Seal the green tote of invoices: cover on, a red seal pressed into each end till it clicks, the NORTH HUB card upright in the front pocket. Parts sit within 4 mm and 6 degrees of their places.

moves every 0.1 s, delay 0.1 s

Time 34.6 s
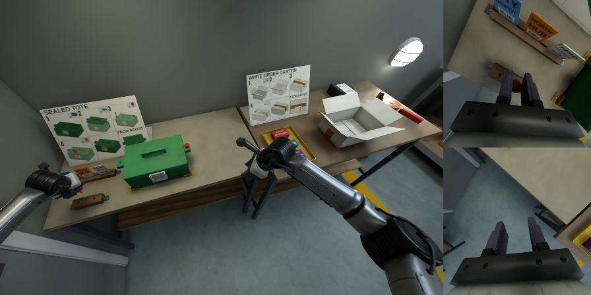C552 R523642332461591517540500592040e597608265 L346667329474591533579500562018e354609234

L537480534500511500500
L538481535500510500500
L538483535500510500500
L538486535500510500500
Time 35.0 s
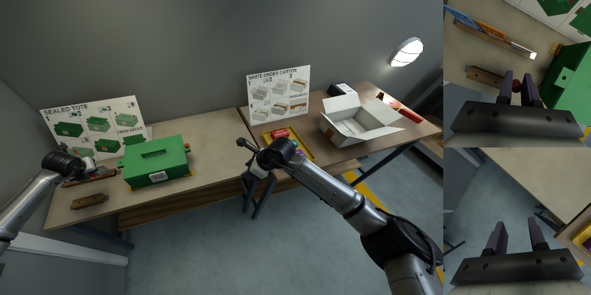C552 R523643332461591517540500592040e597608265 L361659343480591536587500549018e360613245

L536488533500510500500
L531494529500507500500
L525499523500504500500
L515505513
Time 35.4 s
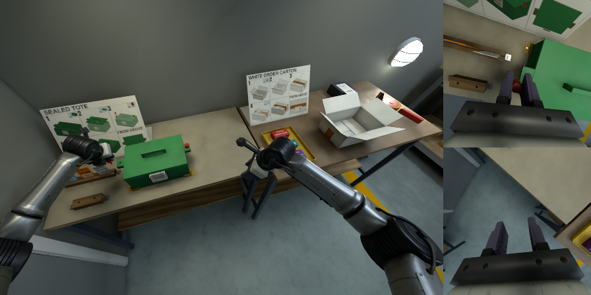C552 R523642332461591517540500592040e597608265 L376654357485591538593500537018e370616258

L506507505501501500500
L501506500
L500503500
hold
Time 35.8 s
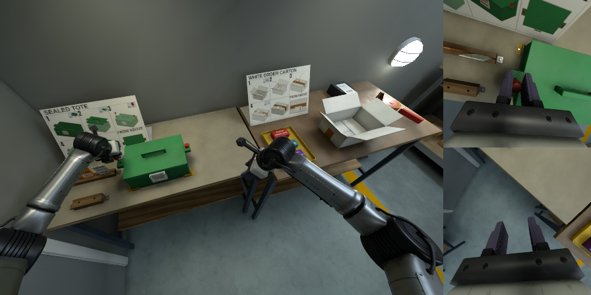C552 R523643332461591517540500592040e597608265 L380656360485591539593500536018e373617262

hold
hold
hold
L501502499
L501504499499500500500
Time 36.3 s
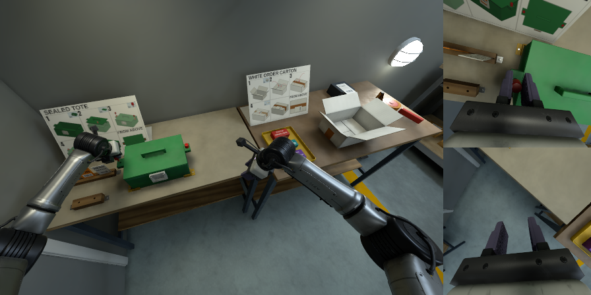C552 R523642332461591517540500592040e597608265 L380656360485591539593500536018e373618262

L501506500
L500506500
L500506500
L499506499
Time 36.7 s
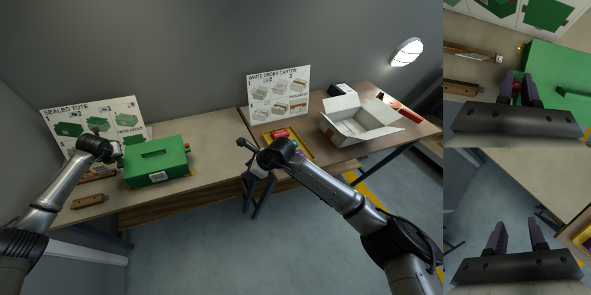C552 R523642332461591517540500592040e597608265 L380658360485591538593500535018e374618262

L500506500
L500506500
L500506500
L499506500
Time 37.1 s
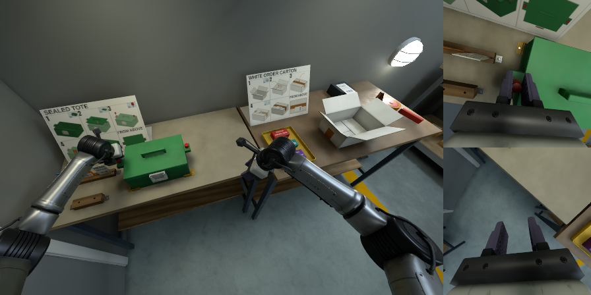C552 R523642332461591517540500592040e597608265 L380661360485591538593500536018e374619262

L499506500
L500506500
L501506500
L500506500
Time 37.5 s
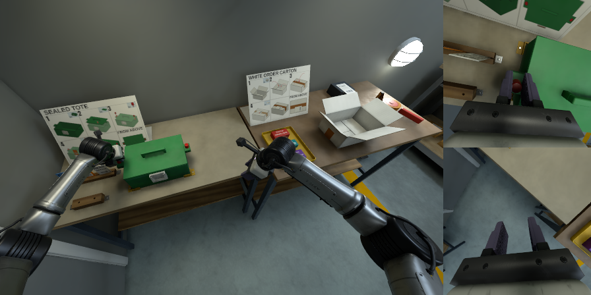C552 R523642332461591517540500592040e597608265 L380663360485591538593500536018e375620262

L500507500
L500509500
hold
hold
